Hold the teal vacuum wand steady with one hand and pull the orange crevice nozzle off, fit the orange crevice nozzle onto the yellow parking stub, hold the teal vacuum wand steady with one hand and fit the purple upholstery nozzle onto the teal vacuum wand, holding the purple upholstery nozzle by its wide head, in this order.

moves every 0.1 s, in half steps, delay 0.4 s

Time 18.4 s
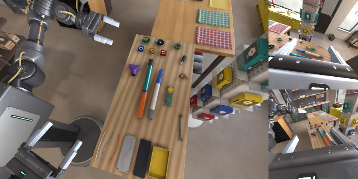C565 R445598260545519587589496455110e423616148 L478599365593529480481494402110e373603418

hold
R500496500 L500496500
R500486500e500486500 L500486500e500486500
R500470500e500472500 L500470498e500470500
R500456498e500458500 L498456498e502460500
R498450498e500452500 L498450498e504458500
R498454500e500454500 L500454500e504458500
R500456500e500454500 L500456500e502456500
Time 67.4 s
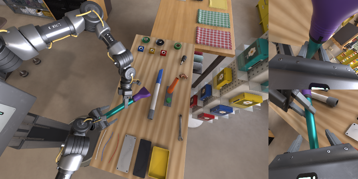C565 R463678293550571549555518419080e423636195 L482683305489577437529441424034e449595386

R457470427e511458444 L513506528514536496500
R467478445e519444454 L513504528514534496500
R477486462e519444466 L515504530512536496500
R490494482e512464484 L515506530512536494500e525492452
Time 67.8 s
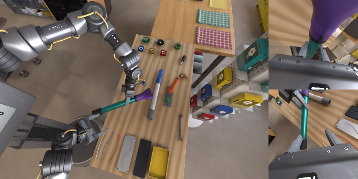C565 R453668277550571549555518419080e423634183 L485684311477582448507448415034e455591379

L517506530514536494500e525498452
L513506530514536496500e519500450
L515506528514536496500e519506450
L515506528514536496500e517512452
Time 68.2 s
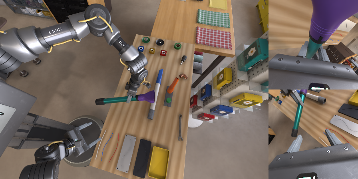C565 R447664267550571549555518419080e425625173 L488685317469587463482456412034e461587368

L515506528514536496500
L517504530512536496500
R498500500 L517504530512536496500
L517504530514536494500e509502464
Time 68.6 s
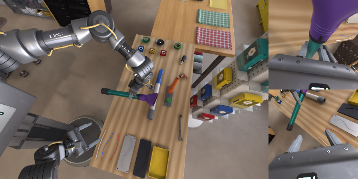C565 R447664267550572549555518419080e426623172 L491687323465591480458466416034e466587359

L517504530514536494500e507504468
L517504530514536496500e507504466
L519502530514536496500e507496466
L519504528514536496500e505500472
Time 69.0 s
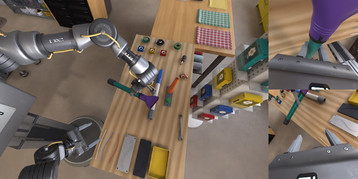C565 R447664267550572549555518419080e426623172 L495688329465594498436474428034e469587349

L519502528514536494500e506504484
L519502528512534494500
L521502530512534494500
L519504530514536496500e502508492
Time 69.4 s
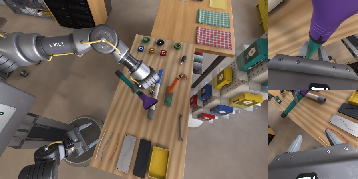C565 R447664267550572549555518419080e426623172 L499689336470594516418483446034e471588342

L521502528514536496500e502506494
L520502526514534496500e500502496
L520502526512536494500e502502506
L520500526512536494500e498504514
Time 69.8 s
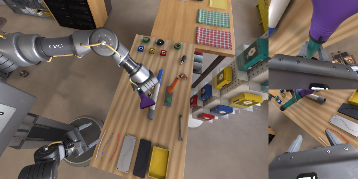C565 R447664267549572549555518419080e426623172 L503690342480593531406491468034e471588340

L521500528512536494500e498506516
L521506528514534496500e496514514
L522510526512532496500e496516516
L520530524510526496500e494536516
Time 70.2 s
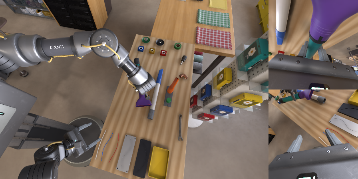C565 R447664267549572549555518419080e426623172 L507690347494590543400496493034e471589340

L520548524506518496500e494556510
L516566522504508498500e490570498
L512568516e490570488
L506556508e492556484
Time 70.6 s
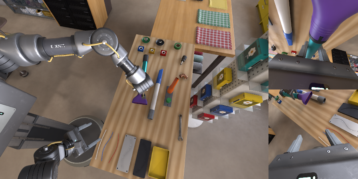C565 R447664267550572549555518419080e426623172 L512692353508586550402499517034e470591343

L502540502
L500524500
L498514498
L498504500
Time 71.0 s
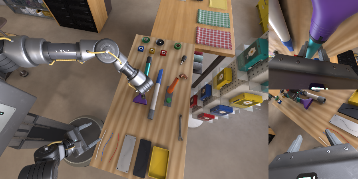C565 R447664267550572549555518419080e426623172 L515706357512585552403499523034e468604343

hold
L498502500
hold
L500502500498500500528
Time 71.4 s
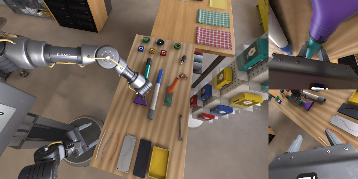C565 R447664267550572549555518419080e426623172 L515710357512584552403500523034e468610341

hold
hold
hold
hold
hold
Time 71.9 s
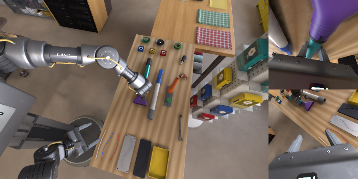C565 R447664267550572549555518419080e426623172 L515710357512584552403500523038e468610341

hold
hold
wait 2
L498496498
L498484494
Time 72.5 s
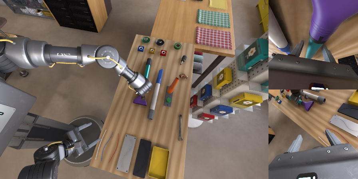C565 R447664267550572549555518419080e426623172 L515711357512585551403500523062e467610341

L498468488
L496444478
L491424466
L489412456
L487410448
L485414444e510430482
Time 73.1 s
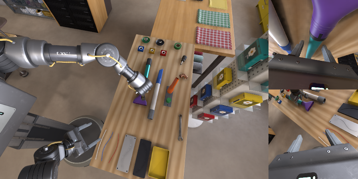C565 R447664267550572549555518419080e426623172 L515708356512585552403500523062e468607342

L485422448e511430470
L487440460e507440470
L491460474
L496482488
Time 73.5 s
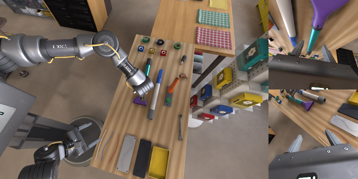C565 R447664267550572549555518419080e426623172 L513691347513585551403501523062e470595344

hold
L500500500
hold
hold
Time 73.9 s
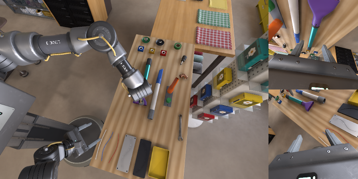C565 R447664267550572549555518419080e425623172 L511678339513585551403501523062e471583339

hold
hold
L500500498
hold
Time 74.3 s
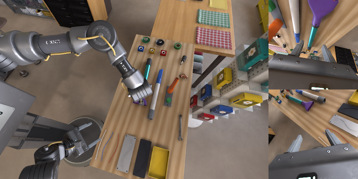C565 R447664267549572549555518419080e425623172 L511677338512585551403500523062e471582339

hold
hold
hold
hold
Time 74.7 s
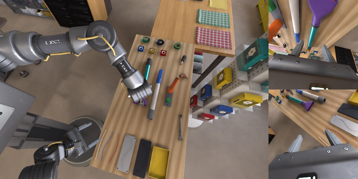C565 R447664267550572549555518419080e425623172 L510677338512585551403500523062e471582339

hold
hold
hold
hold
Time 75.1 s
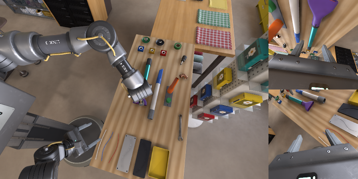C565 R447664267550572549555518419080e425623172 L510677338512585551403500523062e471582338

hold
hold
hold
hold
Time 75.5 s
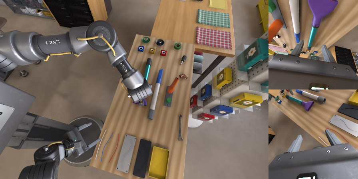C565 R447664267550572549555518419080e425623172 L510677338512585551403500523062e471582338

done
